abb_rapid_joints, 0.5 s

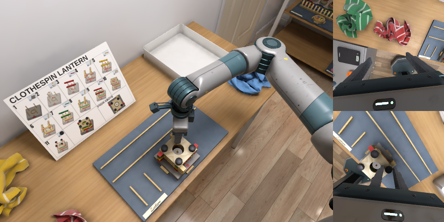R joints 82 56 -82 116 -93 93 39, 538 -309 117, -1 0 -100, 33 -94 0, 34. L joints 111 35 -98 81 -74 96 -134, 677 244 304, 0 0 -100, 0 -100 0, 128. Torso joints 739. Base. Camera 444 99 898, 18 -52 -83, -93 -37 3
T_ROB_R: MoveAbsJ [81.8,56.4,-81.8,115.5,-93.3,93.4,39.4], vmax, fine, tool0;
T_ROB_R: g_MoveTo 34.0;
T_ROB_L: MoveAbsJ [110.7,35.4,-98.4,81.3,-74.1,96.1,-134.3], vmax, fine, tool0;
T_ROB_L: g_MoveTo 128.0;
Set_torso [739.2];
Set_base [0.0,0.0,0.0];

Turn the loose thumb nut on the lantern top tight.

T_ROB_R: MoveAbsJ [82.8,56.5,-83.0,115.6,-93.2,92.8,-33.7], vmax, fine, tool0;
